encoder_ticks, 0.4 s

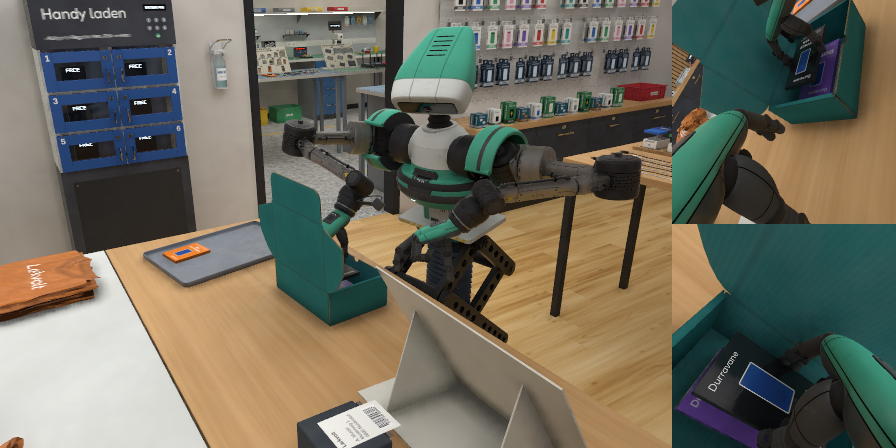R joints 107 23 -103 111 55 -83 99, 490 14 96, 3 -1 -100, 99 -10 3, 74, tips 14 4 124, 24 94 127, 7 93 125, -10 43 56, -22 42 51. L joints 61 98 -52 125 113 -47 -39, 430 279 150, 18 -3 -98, -53 84 -12, 96, tips 15 12 123, 23 -106 124, 6 -106 125, -10 -40 66, -21 -39 60. Torso joints 223. Base. Camera 1337 1035 706, -61 -71 -35, -76 65 -2
3261,2310,880,3310,2670,1105,3174,74,14,4,124,24,94,127,7,93,125,-10,43,56,-22,42,51,2737,3157,1459,3473,3333,1516,1605,96,15,12,123,23,-106,124,6,-106,125,-10,-40,66,-21,-39,60,223,0,0,2048

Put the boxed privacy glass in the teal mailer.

3227,2299,836,3297,2616,1139,3209,59,16,32,122,22,85,129,6,74,123,-10,43,55,-21,41,51,2735,3157,1457,3473,3332,1519,1604,96,15,12,123,23,-106,124,5,-106,125,-10,-40,66,-21,-39,60,224,0,0,2048
